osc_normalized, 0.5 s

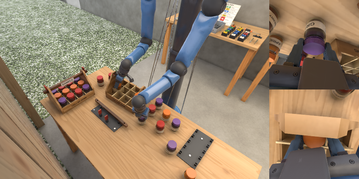R 399 -205 910, 13 -32 -94, -93 -36 0, 56. L 489 133 904, -32 -11 -94, 32 -95 0, 49. Base. Camera 996 540 1759, -53 -50 -69, -69 72 1

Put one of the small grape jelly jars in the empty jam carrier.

[-0.021, 0.029, 0.319, 0.027, 0.016, 0.014, -0.43, 0.031, -0.131, 0.322, 0.015, -0.025, 0.149, 0.19, 0.000, 0.000, 0.000]
